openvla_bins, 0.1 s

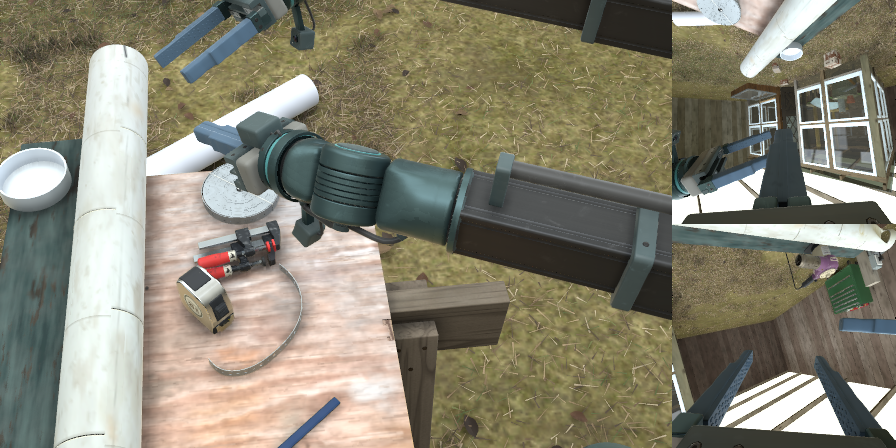R -185 -189 921, -73 66 -18, 52 36 -78, 80. L -143 -102 875, -66 -28 70, -71 55 -44, 0. Camera 1070, 0 -64 -77

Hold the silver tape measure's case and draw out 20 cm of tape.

128 134 135 128 128 128 255 128 133 135 127 129 128 2
